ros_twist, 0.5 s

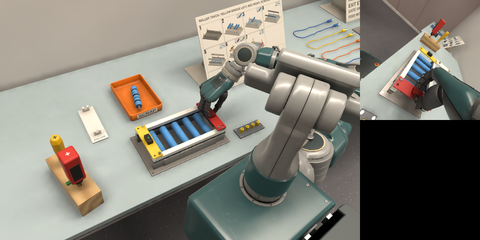R 419 -262 92, 3 -1 -100, 14 99 0, 13, tips 15 32 124, 24 60 125, 6 60 126, -10 42 56, -22 42 51. Base. Camera -61 294 865, 50 -43 -75, -61 -79 6

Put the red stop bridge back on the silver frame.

twist: {linear: {x: 0.003, y: -0.009, z: 0.001}, angular: {x: 0.00, y: 0.00, z: 0.00}}
gripper: {position: 0.001}
thumb: {thumb_x: 0.000, thumb_y: 0.000, thumb_z: 0.000}
index: {index_x: 0.000, index_y: 0.000, index_z: 0.000}
middle: {middle_x: 0.000, middle_y: 0.000, middle_z: 0.000}
ring: {ring_x: 0.000, ring_y: 0.000, ring_z: 0.000}
little: {little_x: 0.000, little_y: 0.000, little_z: 0.000}
cmd_vel: {linear: {x: 0.000, y: 0.000}, angular: {z: 0.000}}
